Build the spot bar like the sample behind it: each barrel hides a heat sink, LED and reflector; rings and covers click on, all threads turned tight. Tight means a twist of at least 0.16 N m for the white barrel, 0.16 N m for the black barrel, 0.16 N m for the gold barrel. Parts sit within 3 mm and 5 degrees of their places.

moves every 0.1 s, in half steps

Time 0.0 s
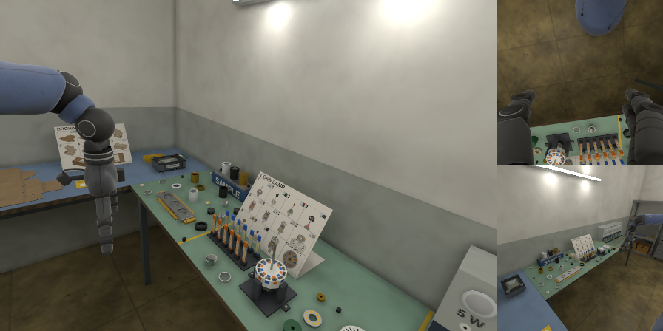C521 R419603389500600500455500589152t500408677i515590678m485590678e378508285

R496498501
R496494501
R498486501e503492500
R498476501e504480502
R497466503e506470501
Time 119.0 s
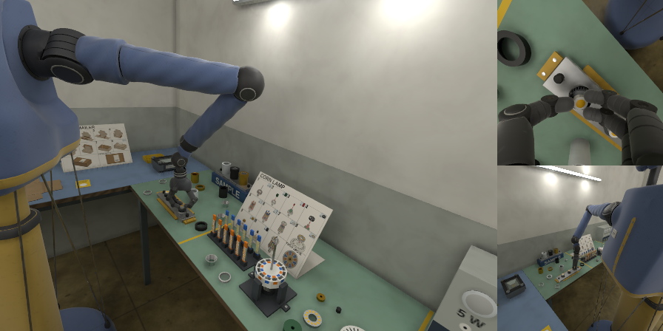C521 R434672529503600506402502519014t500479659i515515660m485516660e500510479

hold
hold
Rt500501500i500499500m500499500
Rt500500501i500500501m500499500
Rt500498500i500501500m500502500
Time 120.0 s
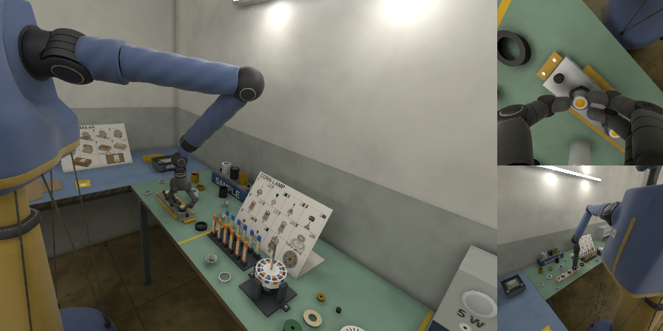C521 R434672529503600506402502519026t500474659i515522660m485523660e500510479

hold
hold
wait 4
R499488498
R499480498
R497478497
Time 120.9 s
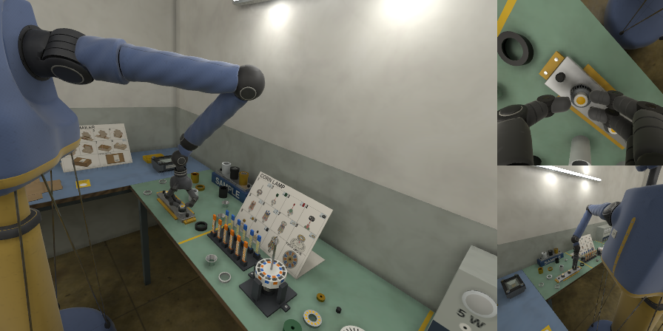C521 R434669529503600506402502519027t500474658i515524660m485524660e501509478

R496480498
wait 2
R499498498
hold
Rt500500501i500501501
Rt500493508i500508508m500508507
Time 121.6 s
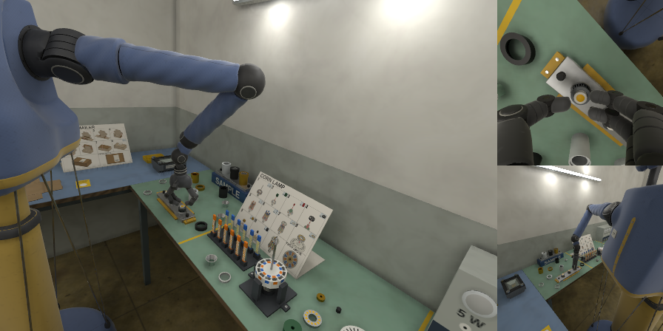C521 R434668529503600506402502519028t500474659i515524661m485524661e501508477

Rt500473519i500528518m500528518
Rt500452519i500551518m500551518
Rt500451510i500555509m500555509
Rt500466500i500537500
Rt500480496i500517497m500517497
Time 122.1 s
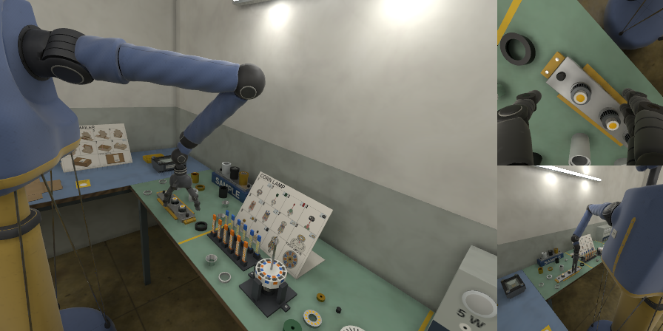C521 R434668529503600506402502519150t500415679i515587679m485588679e501508477

hold
hold
R502492477500504500500t500504500i500497500m500496500
R506490454498510501500t500513500i500489500m500488500
R511488437498512501500t500512500i500489500m500489500
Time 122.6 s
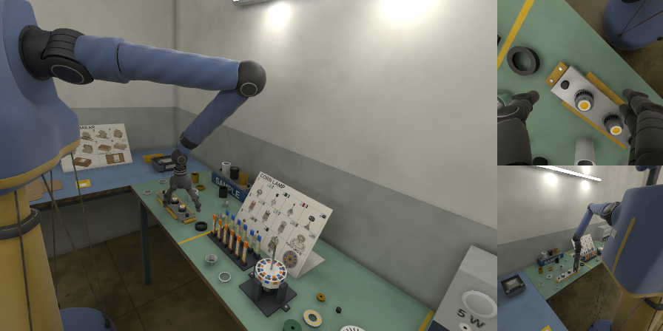C521 R435667523503600505403502523141t500418677i515582679m485581679e501506474

R513488433500512500500t500509499i500490499m500490499
R517490432500512500500t500506499i500490499m500490499
R517492432498512501500t500506500i500489500m500489500
R518494434498514501500t500506500i500488500m500488500e498466450
R521494434498514501500t500507500i500488500m500488500e497466451
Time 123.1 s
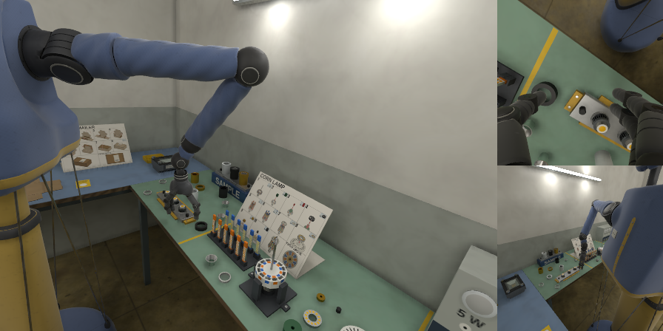C521 R441665505503600504406502535113t500429677i515565678m485564678e501496463

R524494434500512500500t500507500i500488500m500488500
R525494433498512501500t500508500i500488500m500488500
R527496435500512503500t500508500i500488500m500488500
R528498436498514501500t500509500i500488500m500488500
R532498438500514500500t500509500i500488500m500488500
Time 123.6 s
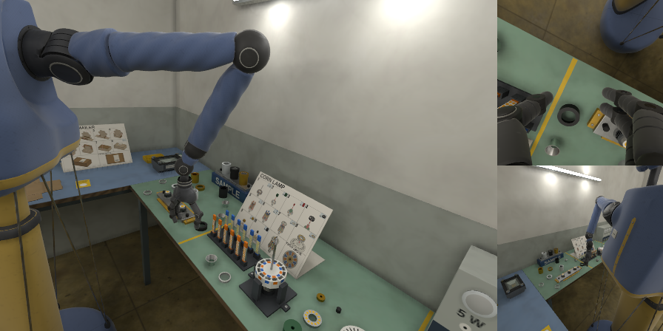C521 R448665488503600503411501546082t500442677i515546678m485546678e500486453

R533496439500512500500t500509500i500490500m500495500e492466465
R533496439498512501500t500509500i500495500m500495500e492468465
R535496441498512501500t500512500i500497500m500496500e492470468
R537498441498512501500t500512500
R539498443498514501500t500507499i500493499m500493499
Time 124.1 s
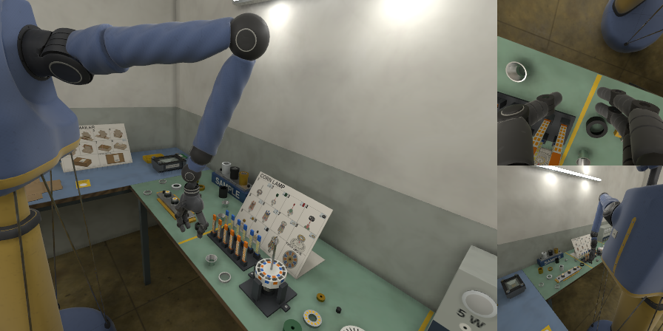C521 R459665472502600501417501556058t500458677i515539678m485538678e497478444

R540498444500514500500t500502500i500499500m500499500
R544496446500512500500t500508499i500495499m500495499
R543496445498512501500t500501500i500502500m500502500e491482476
R545498448498514501500
R545498451500514500500
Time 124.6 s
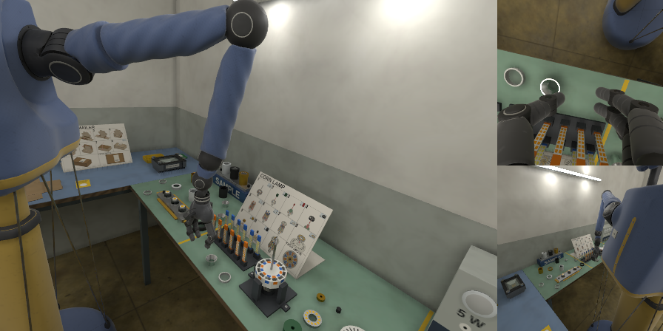C521 R472665457501600501425500566053t500461676i515537678m485537678e495471438

R546500452500512500500
R544502456498510501500
R541504462498510501500
R531506472500508500500
R520510481500506500500
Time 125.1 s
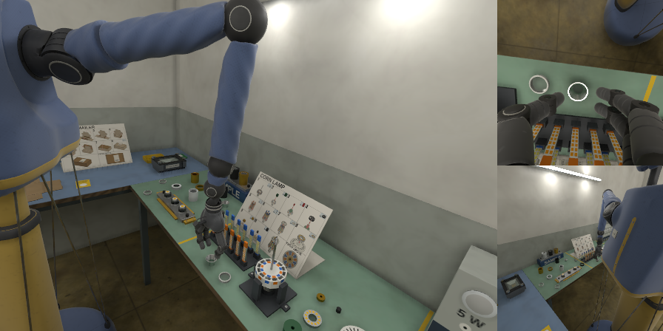C521 R482666447500600500431500572054t500460676i515537678m485538678e494469436

R510512490
R502510499
R498504501
hold
hold
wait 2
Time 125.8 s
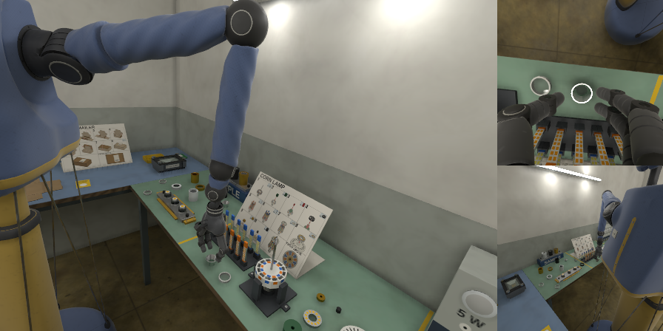C521 R483668446500600500432500573054t500460676i515537678m485538678e495472437

R497498503
hold
hold
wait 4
R497508500
R497518500e512528531
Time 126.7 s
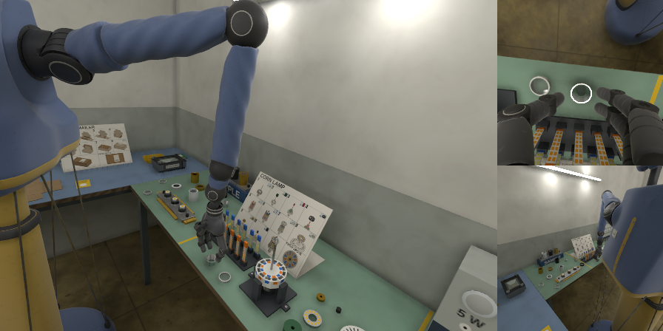C521 R483669446500600500432500573054t500460676i515537678m485538678e495473438

R497522500e514530540
R498520501e513530541
R498516501e512524540
R498508501e508520532
R497502500
